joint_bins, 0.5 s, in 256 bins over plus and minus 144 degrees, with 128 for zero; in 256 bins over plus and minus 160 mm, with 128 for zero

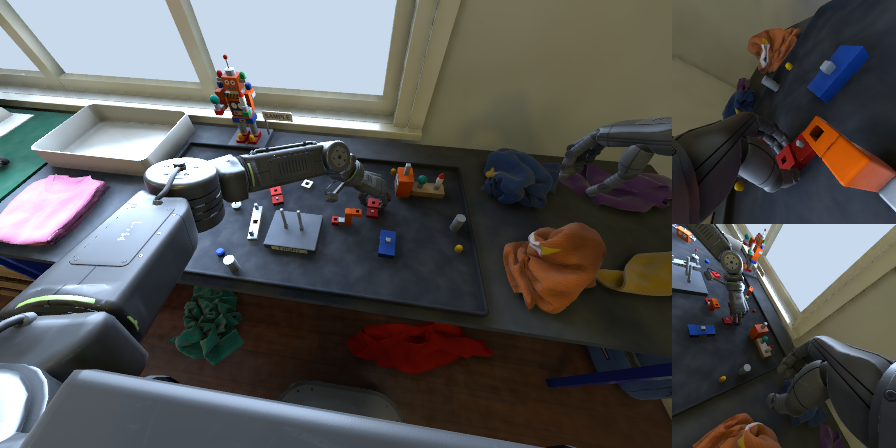R joints 118 83 -97 116 98 -68 4, 496 -319 279, 1 0 -100, 87 50 1, 28, tips 12 19 104, 18 60 105, 3 60 105, -10 60 102, -23 62 92. L joints 76 17 -94 62 113 -41 -66, 630 -26 21, 20 -9 -98, 3 100 -9, 25, tips 12 -21 104, 20 -58 105, 5 -59 105, -9 -36 47, -19 -35 43. Torso joints 607. Base. Camera 168 9 550, 58 9 -81, 14 -99 -1

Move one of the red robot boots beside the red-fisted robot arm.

128 128 128 128 128 128 128 255 129 105 127 130 152 127 130 152 127 130 107 94 132 104 102 128 128 128 128 128 128 128 33 128 128 128 128 128 128 128 128 128 128 128 128 128 128 128 128 128 128 128
